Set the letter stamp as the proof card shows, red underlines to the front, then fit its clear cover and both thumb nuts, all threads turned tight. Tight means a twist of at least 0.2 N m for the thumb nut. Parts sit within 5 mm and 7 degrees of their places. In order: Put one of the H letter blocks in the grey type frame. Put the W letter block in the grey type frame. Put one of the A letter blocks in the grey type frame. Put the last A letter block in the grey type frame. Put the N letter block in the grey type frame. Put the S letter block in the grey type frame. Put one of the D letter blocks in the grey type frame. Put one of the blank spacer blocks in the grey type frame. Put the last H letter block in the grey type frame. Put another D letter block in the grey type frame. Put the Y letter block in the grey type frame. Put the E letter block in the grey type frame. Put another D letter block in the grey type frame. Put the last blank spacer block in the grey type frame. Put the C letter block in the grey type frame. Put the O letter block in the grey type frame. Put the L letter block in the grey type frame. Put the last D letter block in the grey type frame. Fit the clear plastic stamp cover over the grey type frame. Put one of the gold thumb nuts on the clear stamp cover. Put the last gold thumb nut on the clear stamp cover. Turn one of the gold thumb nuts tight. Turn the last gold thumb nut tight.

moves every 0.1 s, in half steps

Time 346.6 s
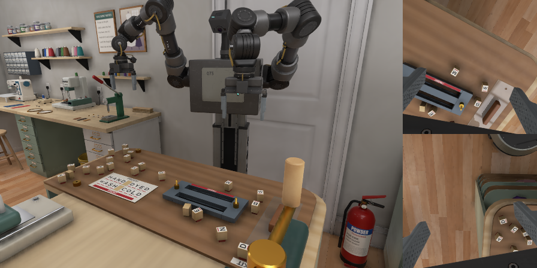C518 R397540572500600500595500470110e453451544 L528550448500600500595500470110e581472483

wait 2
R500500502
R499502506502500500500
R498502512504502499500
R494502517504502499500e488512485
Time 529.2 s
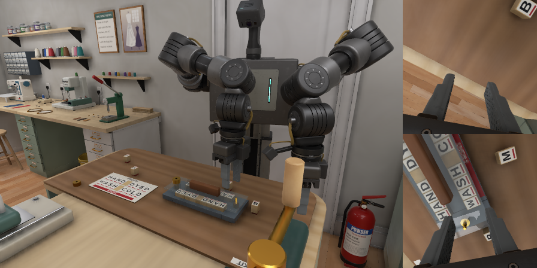C518 R515587410500600500569500572040e478499456 L554590384500600500525500597041e599497422

hold
hold
hold
hold
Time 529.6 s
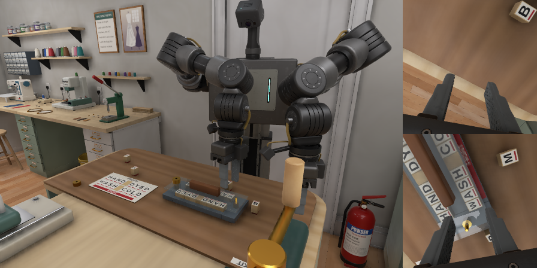C518 R515587410500600500569500572040e477499456 L553590384500600500525500597041e598497422

R484498504500498500500 L500500500500488500500
R465496511500494500500 L500500500500474500500
R434492519500490500500 L502498500500452500500
R409490528500486500500 L506498499500432500500
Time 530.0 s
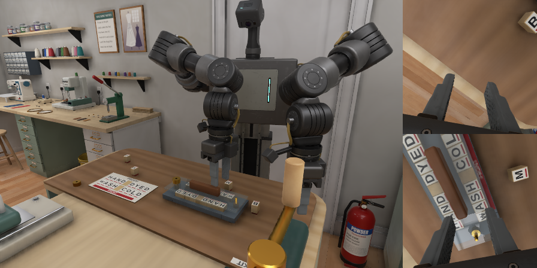C518 R505586412500600500565500576040e470498458 L553589384500600500501500600041e599499421

R387490533500482500500 L508498499500416500500
R377490534500480500500e397476544 L508498499500408500500
R374490537502480500500e401476549 L508498497500406500500
R376492536502480500500e408482552 L508500499500408500500e510510497
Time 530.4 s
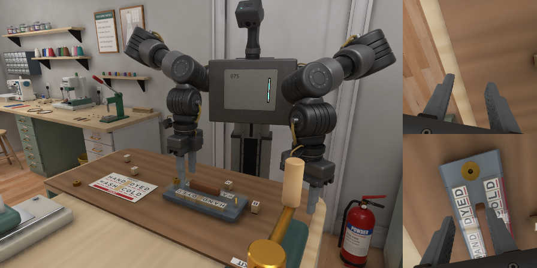C518 R481584420500600500554500584040e450493466 L555589383500600500441500581041e601502420

R376494536500480500500e410488556 L510500497500406500500e508502499
R378496536500480500500e419490557 L508500499500408500500e508502499
R374496537500480502500e423492558 L508498499500404500500e508500499
R374498537502480502500e431496559 L508498499500406500500e508502497
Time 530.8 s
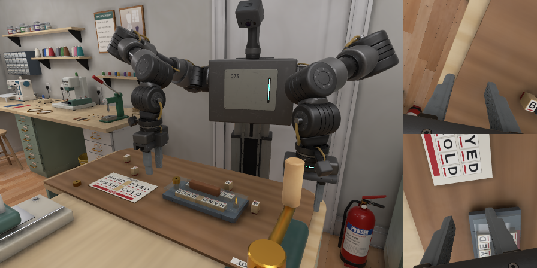C518 R455583427500600500542500591040e432491478 L557589383500600500404500528041e603503420

R374500537500480500500e429510560 L510498497500406500500e506498499
R374500537500480500500e431518559 L510500497500406500500e508500499
R376502536500480500500e441514558 L508500499500406500500e506496501
R376504536500480502500 L508500499500406500500e506500499
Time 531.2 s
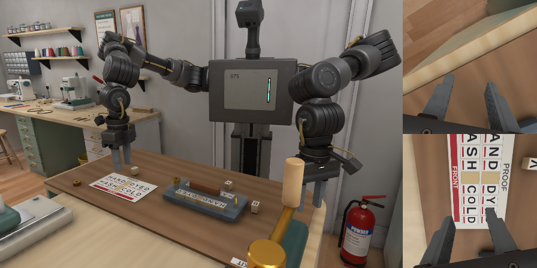C518 R430584434501600500528500596040e419493490 L558589383500600500407500463041e605503420

R377504534500480502500 L508498499500408500500e506496501
R377506534500480502500e459524544 L510498497500406500500e506500499
R376512536500480500500 L510500497500406500500e504500499
R378520536500480500500 L508500497500406500500e508502499
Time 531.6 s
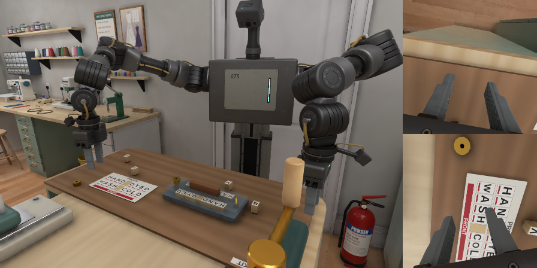C518 R404586442501600500514500599040e410497500 L560589382500600500450500414041e606503419

R391534530500482502500e476536519 L506500499500408500500e506498499
R409544526500484502500e479546511 L510500499500406500500
R434542519500490502500e484544504 L512500496500404500500e506498501
R461528509500494502500e490532501 L510502497500406500500e506500501
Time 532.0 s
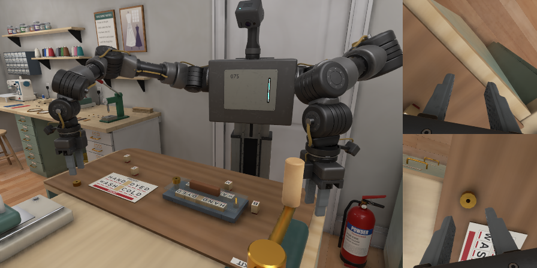C518 R387593446500600500505500600040e406505503 L562589381500600500513500401041e607503419

R482514504 L508500499500408500500e504494501
L510500499500406500500e506500499
L510498499500406500500e506502499
L508500499500408502500e508502499
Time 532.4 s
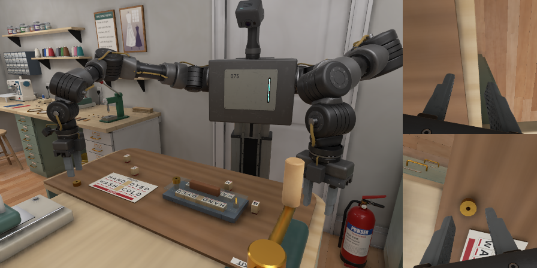C518 R386595447500600500504500600040e406507503 L563589381500600500571500430041e608503419

L508502497500416500500e508504499
L508500497500428500500e506506497
L504500499500448500500e504502499
L502500502500468500500
